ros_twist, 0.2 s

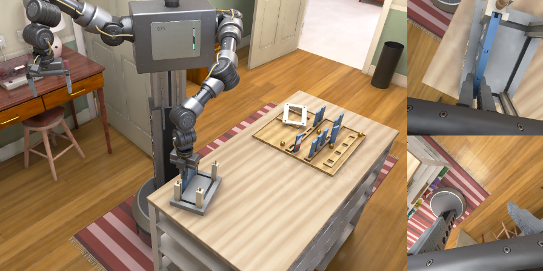R 343 -506 445, 0 0 -100, 0 -100 0, 110. L 534 -53 95, 1 0 -100, 60 80 1, 8. Base. Camera 1598 -290 1141, -76 22 -61, 26 97 3

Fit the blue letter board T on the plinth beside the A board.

right_twist: {linear: {x: 0.000, y: 0.000, z: 0.000}, angular: {x: 0.00, y: 0.00, z: 0.00}}
right_gripper: {position: 0.110}
left_twist: {linear: {x: 0.000, y: 0.002, z: 0.001}, angular: {x: 0.00, y: 0.00, z: 0.00}}
left_gripper: {position: 0.000}
cmd_vel: {linear: {x: 0.000, y: 0.000}, angular: {z: 0.00}}
